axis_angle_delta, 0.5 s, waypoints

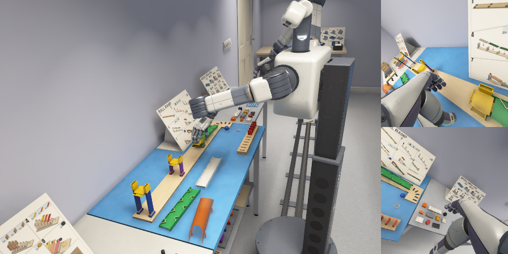R 409 -473 333, 0 0 -100, 100 0 0, 96, tips 15 -12 123, 21 106 124, 4 106 125, -13 107 122, -28 104 102. L 551 103 110, 9 -3 -100, -37 -93 0, 69, tips 15 -5 124, 21 -88 126, 4 -88 125, -12 -89 121, -28 -91 109. Base. Camera -291 1254 842, 56 -71 -42, -81 -58 -9

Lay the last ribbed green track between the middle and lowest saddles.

right position: 0.0 0.0 0.0; rotation: -0.86 0.48 -0.19 0.1
left position: -5.1 12.0 -0.7; rotation: 0.00 0.01 1.00 32.7; gripper: 6.8; thumb: 0.0 0.0 0.0; index: 0.0 0.0 0.0; middle: 0.0 0.0 0.0; ring: 0.0 0.0 0.0; little: 0.0 0.0 0.0
base: 0.0 0.0 0.0
